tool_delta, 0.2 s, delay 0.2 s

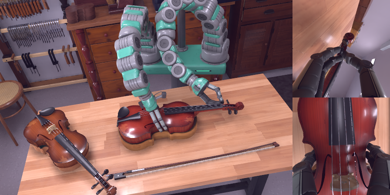R -31 900 835, 35 94 -5, 12 -10 -99, 117, tips 0 -67 146, 12 68 147, -12 66 147. L 252 888 908, 71 36 -61, 48 -87 6, 0, tips 0 9 145, 12 -8 146, -12 -2 144. Camera 969, -7 67 74, 99 11 0

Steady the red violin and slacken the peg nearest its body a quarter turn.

R500500501500500500485t500526503i500477504m500479503 L501496501474501525501t500477487i500521488m500506498
